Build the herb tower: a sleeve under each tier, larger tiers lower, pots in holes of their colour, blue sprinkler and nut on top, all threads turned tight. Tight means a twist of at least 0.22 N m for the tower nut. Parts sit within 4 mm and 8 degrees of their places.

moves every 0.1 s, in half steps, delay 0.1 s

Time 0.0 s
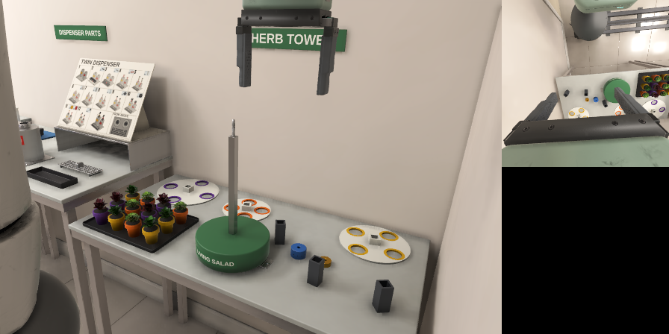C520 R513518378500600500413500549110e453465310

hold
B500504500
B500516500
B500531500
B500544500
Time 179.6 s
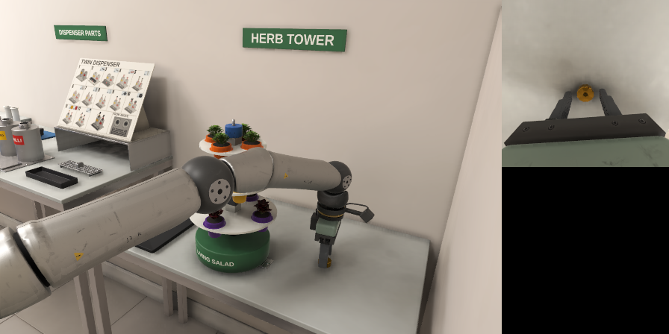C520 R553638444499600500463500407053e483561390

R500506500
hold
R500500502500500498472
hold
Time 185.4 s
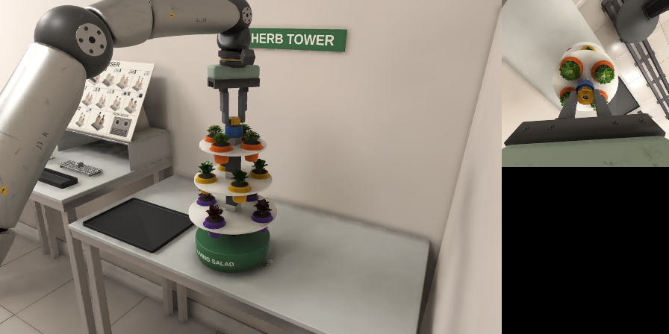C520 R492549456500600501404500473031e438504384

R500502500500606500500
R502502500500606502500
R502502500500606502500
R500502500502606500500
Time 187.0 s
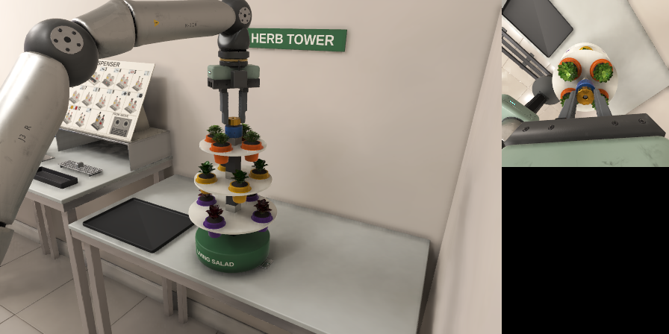C520 R492549456501600501596499529031e429508392

R500502500500606502500
R500502500500606502500
R500502500500600502500e488514517
R500500500500562500500
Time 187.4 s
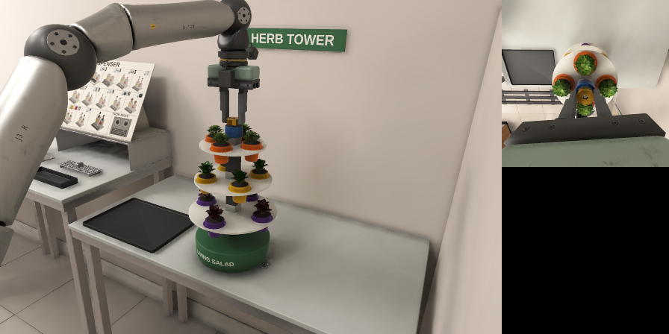C520 R492549456501600501587500451031e427510395

hold
hold
hold
R500502500500500500511
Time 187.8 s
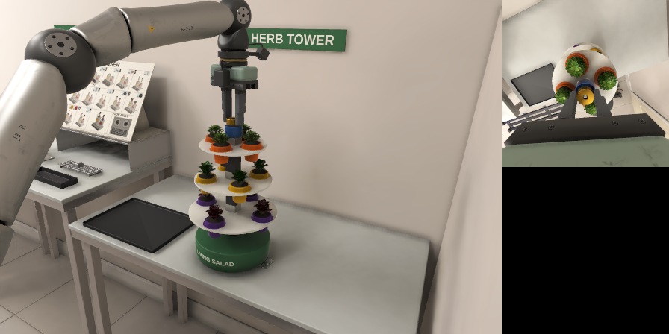C520 R492549456501600500571500430031e426512397

hold
hold
hold
R500500500500474500500
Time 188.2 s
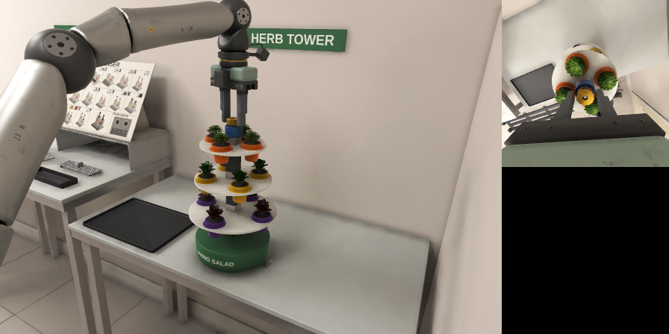C520 R492549456501600500571500429042e426512397

R500500500500430500500
R502498500500400500500
R502498500500392500500
R500500500500390500500
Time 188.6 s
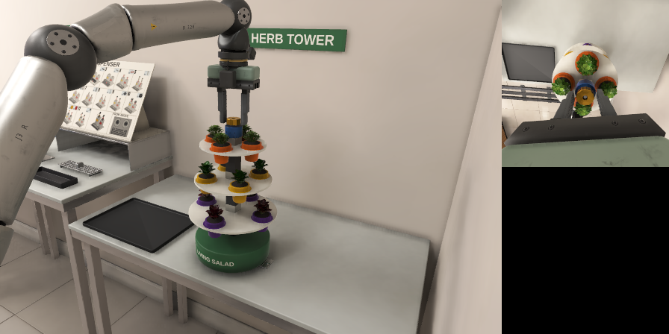C520 R493549456501600500597500477042e427510395

R498500500500390500500e507494489
R500500500500390500500
R500500500500390500500
R502498500500390498500
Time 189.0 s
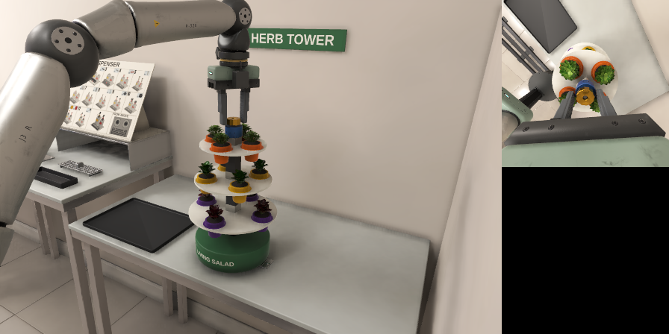C520 R492549456500600501582500557042e430508392

R500500500500390498500
R498500500500390500500
R500498500500390500500
R502500500500390500500
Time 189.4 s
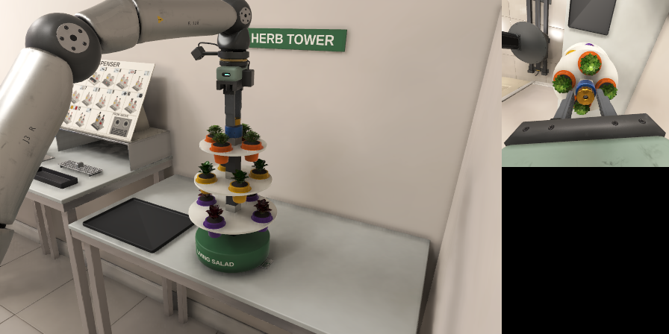C520 R492549456500600501502499600042e433506388

R500500500500390500500
R500500500500390498500e506498495
R500500500500390498500
R498500500498388498500
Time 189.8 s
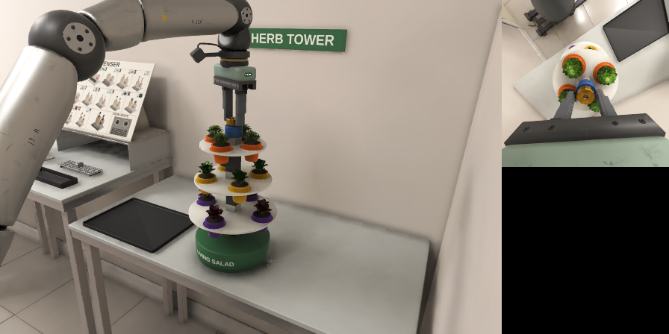C520 R492549456500600501427500569042e435505387

R500498498498390500500
R500500500500390500500
R502500500500390500500
R500498500500390498500
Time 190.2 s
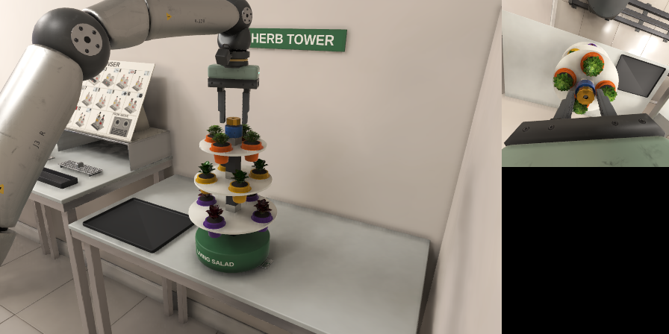C520 R492549455500600500400500492042e438505384

R500500500500390498500
R500498500500390500500
R500500500500390500500
R500500500500390498500
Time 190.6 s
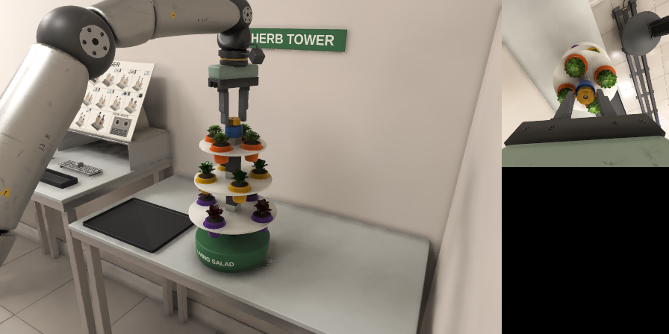C520 R493549456500600501439501421042e441504382

R500498500500390498500
R500500500500414500500
R500502500500458500500
hold
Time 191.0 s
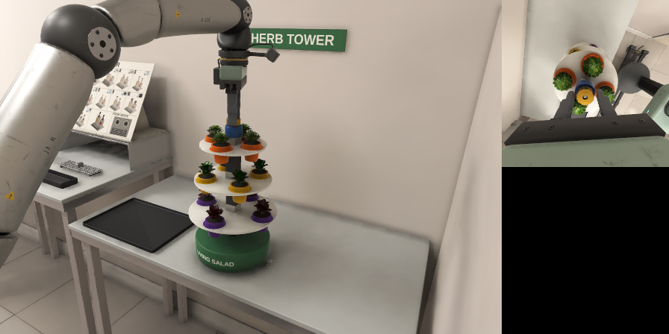C520 R492549455501600501495501400042e443504380

hold
R500500500500502500483
R500500500
hold
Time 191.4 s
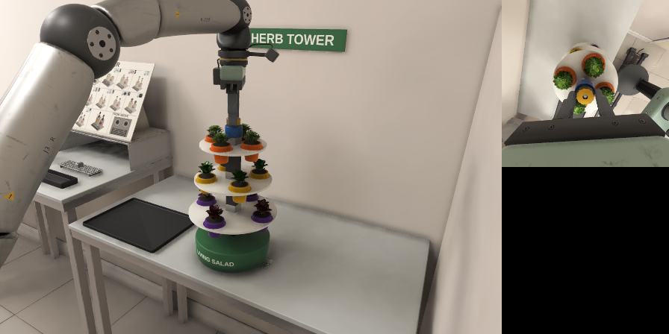C520 R492549456501600501495501400031e443504380

hold
R500500500500524500500
R500500500500568500492e487500511
R500500500500600502500
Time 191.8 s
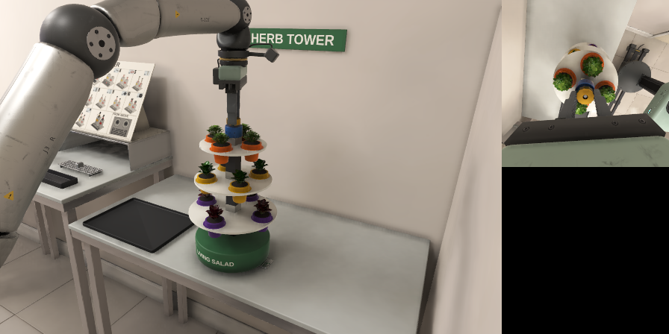C520 R492549456501600501472501404031e441504381

R500500500500608502500
R500500500500608500500
R500500500500608500500
R500500500500610502500
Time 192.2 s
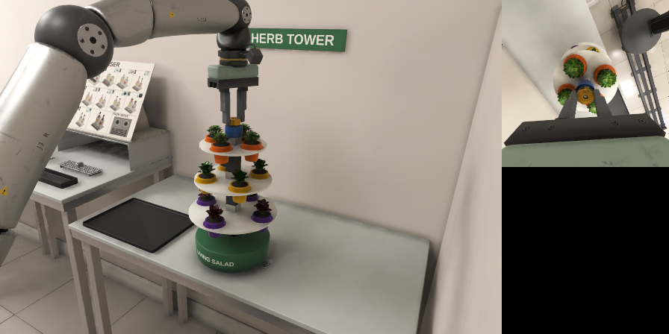C520 R492549456501600501416501446031e439504383

R500500500500610502500
R500500500500608502500
R500500500500608502500
R500500500502608502500
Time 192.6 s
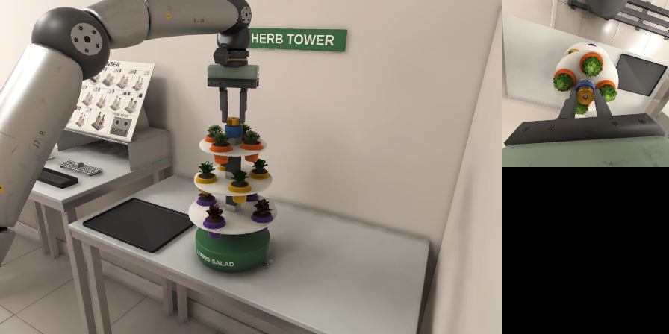C520 R492549456501600500406501535031e437505385

R500500500502610502500
R500500500502610502500e485506514
R502500500502608502500
R502500500502608502500
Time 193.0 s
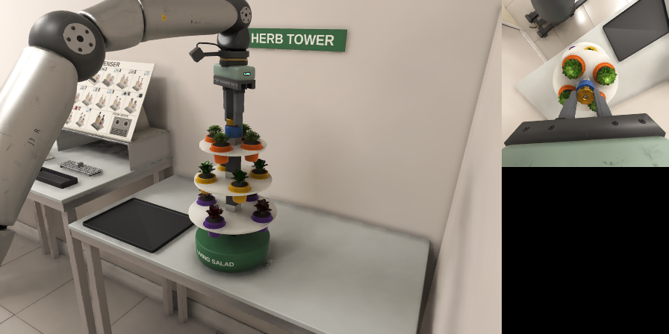C520 R492549456500600500453500588031e435506387

R502500500502610500500
R502500500502610500500
R502500500502608500500
R502500500502608500500
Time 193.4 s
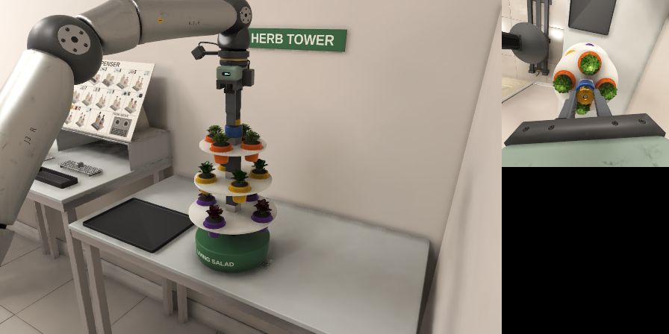C520 R492549456500600500543500591031e432507390

R502500500502610500500
R502500500500610500500
R502500500500610500500e484508516
R502500500500608500500
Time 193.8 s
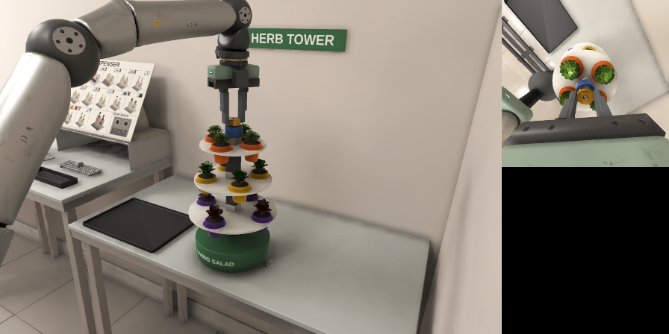C520 R492549456500600501592500539031e430508392

R500500500500608500500
R500500500500608500500
R500500500502610500500
R500500500502584500500
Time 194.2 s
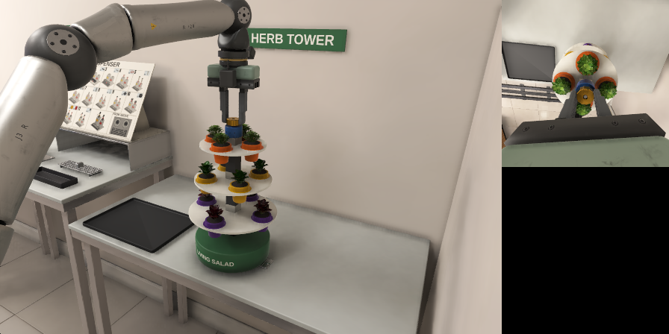C520 R492549456501600500591500459031e427510395

R500500500500540500500
R500500500500510502500
hold
hold
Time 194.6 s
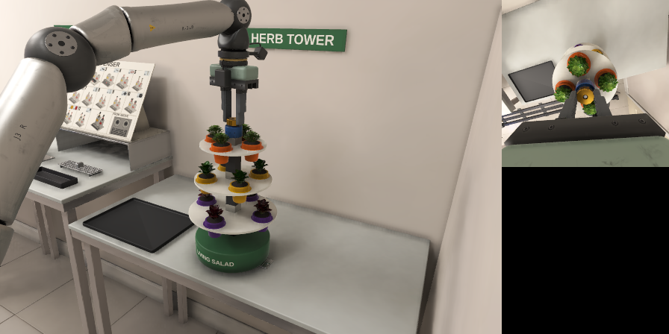C520 R492549456501600500576500435031e427511396

R500500500500500500511
hold
hold
hold
R500500500500474500500
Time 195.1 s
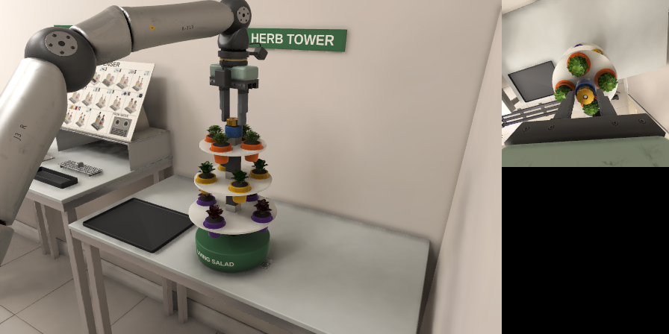C520 R492549456501600500576500435042e427511396

R500500500500430500500
R500500500500400500500e507494491
R500500500500392500500
R500500500500390500500
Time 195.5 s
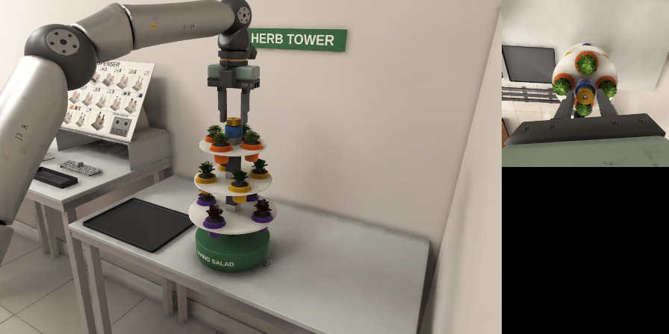C520 R492549456500600501599500485042e428510394

R500498498500390500500
R500500500500390498500
R500500500500390498500
R502500500500390500500
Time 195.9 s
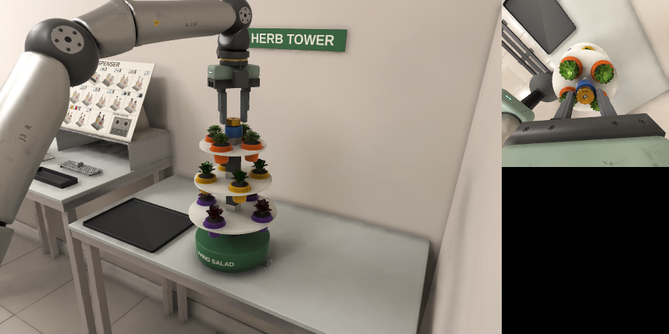C520 R492549456501600501577499563042e430507391

R500500500500390500500
R500498500500390498500
R500500500500388498500e507498493
R500500500498390500500
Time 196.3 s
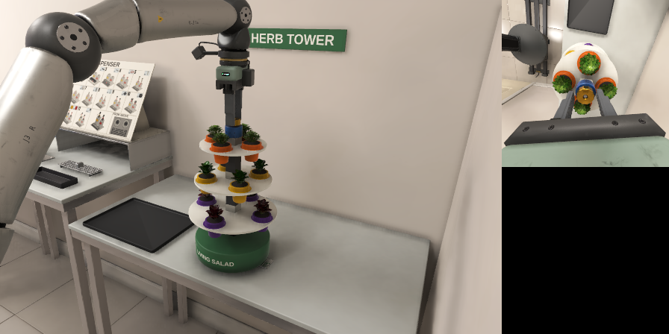C520 R492549456501600501505499600042e433506388

R498500500498390500500
R502498500500390500500
R500500500500390500500
R500500500500390498500
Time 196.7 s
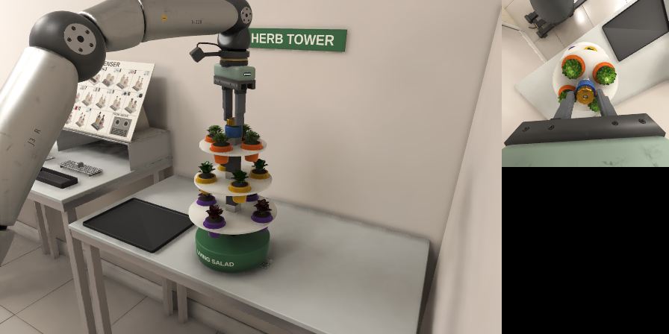C520 R493549456500600500429500570042e436505386

R500500500500390498500
R500500500500388500500
R500500500500390500500
R500500500500390500500
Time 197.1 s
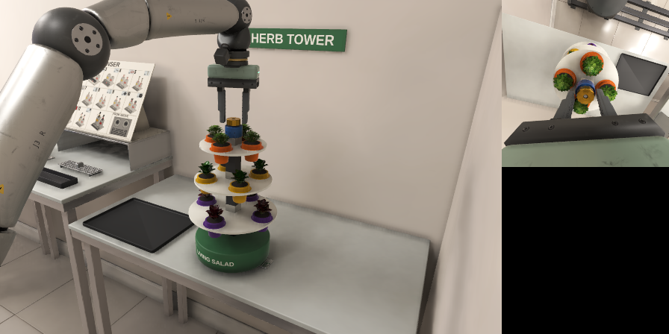C520 R492549456500600501400500494042e439504384

R500500500500390498500
R502500500500390498500e505496493
R500498500500390498500
R500500500500388500500
